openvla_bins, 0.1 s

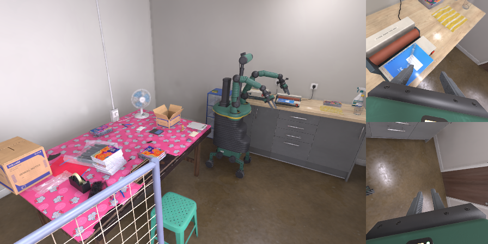R 1038 -159 2266, 51 86 2, 66 -38 -65, 26. L 1391 -388 2665, 55 75 36, 4 41 -91, 80. Base. Camera 1865, 0 -91 -41

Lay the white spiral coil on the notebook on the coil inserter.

done
